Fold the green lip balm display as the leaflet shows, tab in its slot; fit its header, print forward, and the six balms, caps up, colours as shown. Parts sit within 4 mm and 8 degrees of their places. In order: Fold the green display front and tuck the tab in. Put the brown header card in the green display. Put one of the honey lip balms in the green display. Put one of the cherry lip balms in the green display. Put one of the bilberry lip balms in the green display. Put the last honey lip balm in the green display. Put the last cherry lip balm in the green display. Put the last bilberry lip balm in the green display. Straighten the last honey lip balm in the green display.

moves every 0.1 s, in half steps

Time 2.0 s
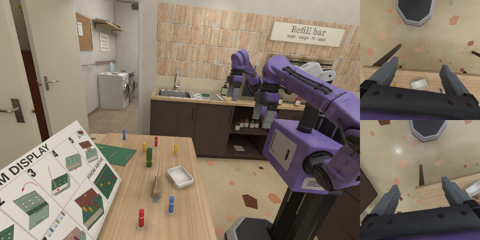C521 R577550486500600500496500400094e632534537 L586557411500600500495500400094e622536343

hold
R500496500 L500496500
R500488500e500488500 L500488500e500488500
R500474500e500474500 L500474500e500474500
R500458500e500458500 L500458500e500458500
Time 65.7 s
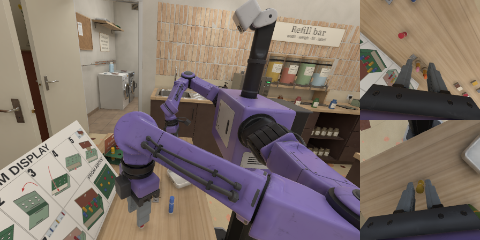C521 R502615448523597496483500401026e513534525 L479592323499600500565500424035e552542280

hold
hold
R500500500500500500474
hold
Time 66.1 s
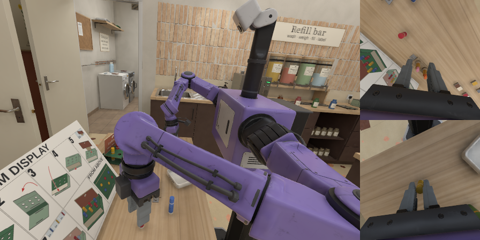C521 R502615447523597496483500401015e513534525 L480592323499600500565500424035e552542280

hold
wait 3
R490470499e504494502
R475444497
R441440491
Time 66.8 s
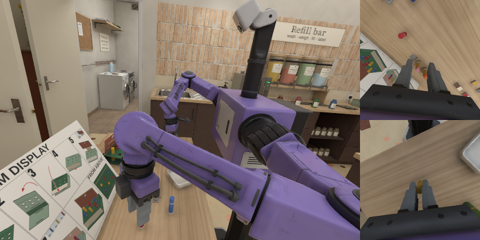C521 R500612447523597496483500401015e513533525 L480592323499600500565500424035e552542280

R410458484
R387474479e458492451
R376480476e453500445
R376482476498500500500e455504445
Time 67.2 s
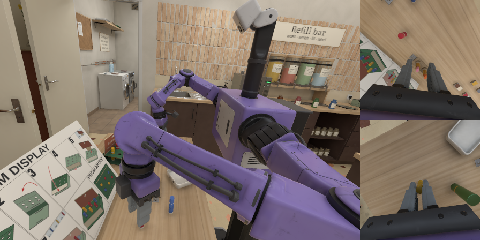C521 R484605444524597497483501401015e508530518 L480592323499600500565500424035e552542280

R377482478e455506439
R377482478e456506435
R377482478e457506428
R375484478e457512420
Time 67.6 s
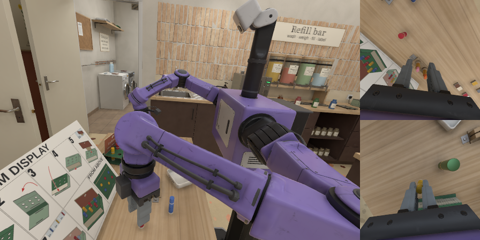C521 R463602440525597496483500401015e500531507 L480592323499600500565500424035e552542280

R375484478e458516412
R379486478e461524408
R387490479e465530403
R418506485
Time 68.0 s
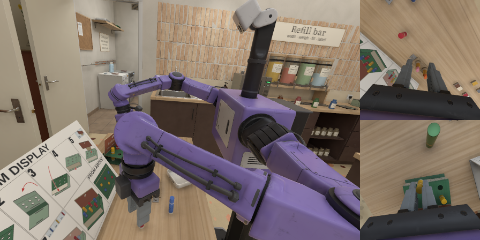C521 R442599437525597496483500401015e493534491 L480592323499600500565500424035e552542280

R451520492
R480522498
hold
hold
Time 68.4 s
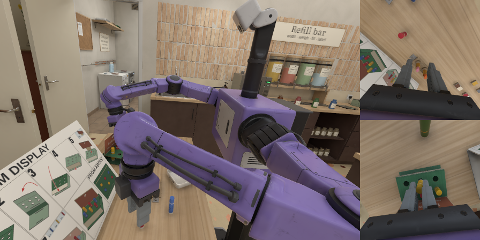C521 R436602436524597496483500401015e491538485 L479592323499600500565500424035e552542280

hold
hold
R500506500
R500514500
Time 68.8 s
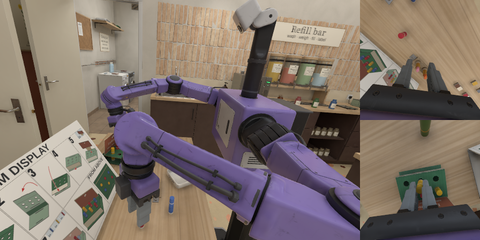C521 R436603436524597496483500401015e491538485 L480592323499600500565500424035e552542280

R500522500
R500528500
R500538500
R500546500
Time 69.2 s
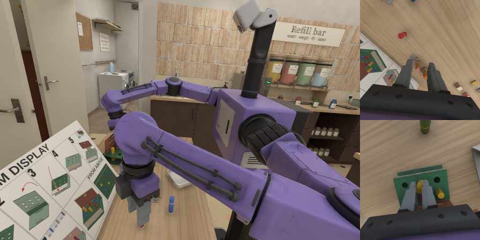C521 R436608436524597496483500401015e491540485 L480592323499600500565500424035e552542280

R500548500
R500542500
R500528500
hold
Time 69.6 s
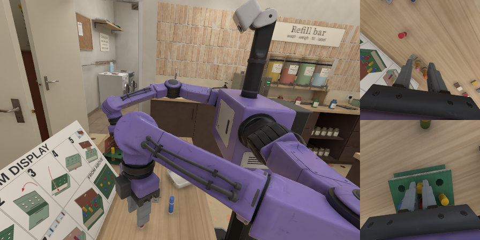C521 R436615436524597496483500401015e490543484 L479592323499600500565500424035e552542280

hold
hold
R500502500500500500513
hold
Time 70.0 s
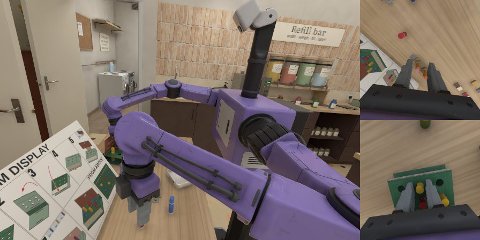C521 R436615436524597496483500401028e490543484 L480592323499600500565500424035e552542280

R500500500
hold
R500476502 L500512516496502504500
R503440506e506474513 L495534545489506511500
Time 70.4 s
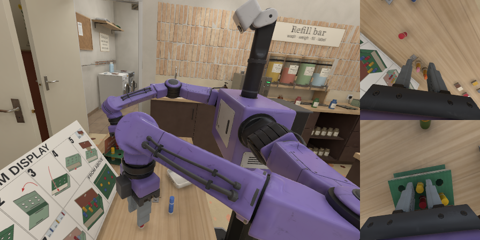C521 R436613436524597496483500401028e490543484 L479593324498600499565500424035e551542280

R509418525500500504503e513460541 L492554569484510520500
R523424558501500506500 L492564586481512524500
R535444593501500510500 L494562583483512524500
R546462618501500512500 L494552573486510522500
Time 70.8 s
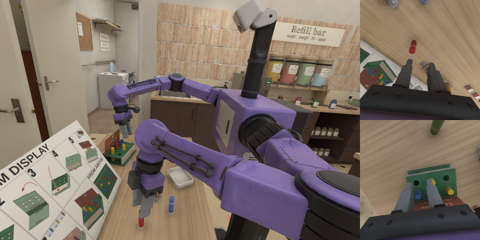C521 R439601446519598496483500401031e494535495 L478603337486598488560499420035e544538282

R549472629503498512500e567472629 L496536553492508515500
R551476631503498512500e575488626
R551478631504500514503
R551478631504500514500 L500502502
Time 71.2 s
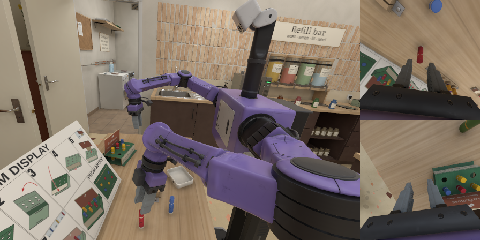C521 R448597468510599498484499401034e506532517 L477606342480597486558500418035e538536285

R554478633504500514500
R554478633503498512500e604522595
R549480625503498512500
R541484608503500510500
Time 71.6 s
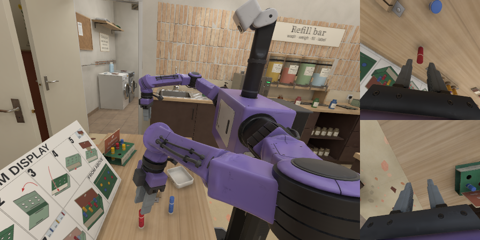C521 R456593489502600499484499401034e524534534 L478607343480597486558500418035e538536285

R529488577503500508500
R517494544
R508500517
hold
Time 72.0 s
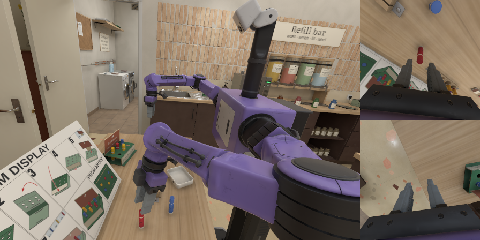C521 R459592497499600500484500401034e532537539 L478607343480597486558500418035e538536285

hold
hold
L496518498
L494538499
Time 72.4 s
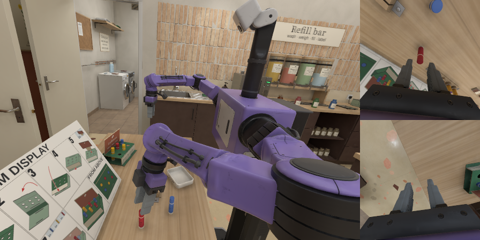C521 R459592497500600500484500401034e532537539 L477608343480597486558500418035e538536285

L494548499
L496544498500500500491
L498530500
L500516500
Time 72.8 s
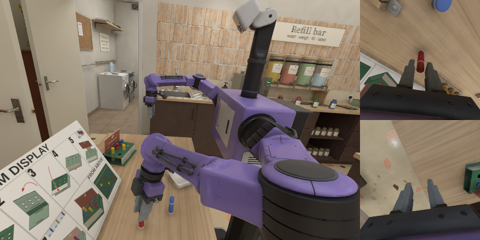C521 R459592497500600500484500401034e532537539 L476615342480597486558500419026e535537286

hold
hold
hold
L500500500500500500474
hold
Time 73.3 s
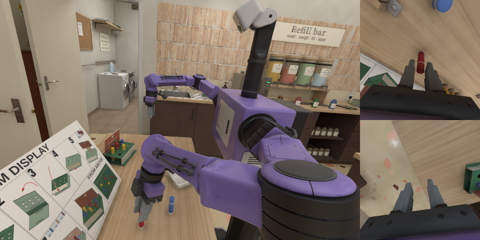C521 R459592497500600500484500401034e532537539 L476615342480597486558500418015e535537286

hold
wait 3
L497470512500502500500
L489444529500506500500
L475440563500514500500e455466531
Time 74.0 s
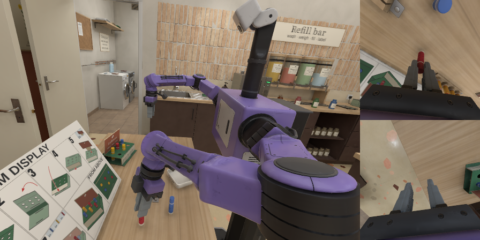C521 R459592497500600500484500401034e532537539 L476611344480597486557500418015e535535286

L463456595500520500500e424464553
L455476618500526500500
L450482629500528500500
L451484631502528502500
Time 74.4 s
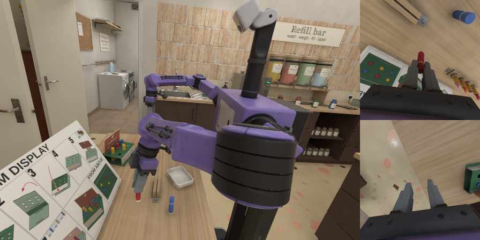C521 R459592497500600500484500401034e532537539 L469605361479597488546499411015e520529297

L453484630502528502500
L452484628502528502500
L450484629502528502500
L450484629502528502500
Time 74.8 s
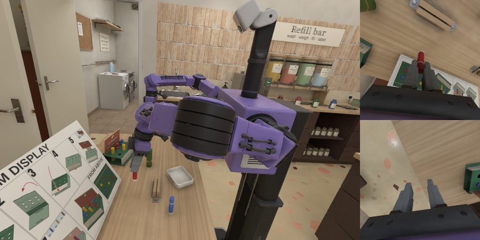C521 R459592497500600500484500401034e532537539 L461603383477597492531499405015e507526314

L450484629502528500500
L450484629502528500500
L450484629502528502500
L450484629500528502500
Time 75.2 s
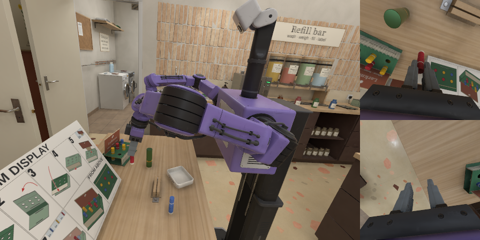C521 R459592497500600500484500401034e532537539 L453600405477597496515499401015e498526333

L450484629500528502500
L450484629500528502500
L450484629502528502500
L452484628502528502500
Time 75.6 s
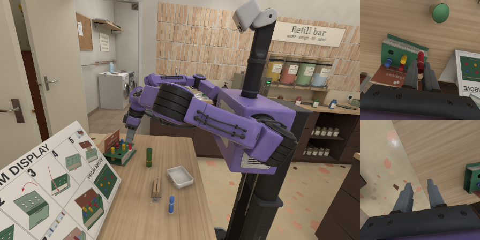C521 R459592497500600500484500401034e532537539 L444597427476597499499499400015e495529354

L454486622502528502500
L461500601502522504500
L471518576502516504500
L481534542500510502500
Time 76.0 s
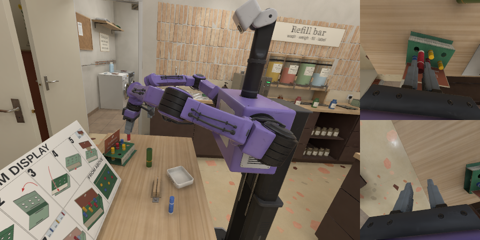C521 R459592497500600500484500401034e532537539 L438597445477597503485500401015e497535373

L488538518
L494528503500502502500
hold
hold
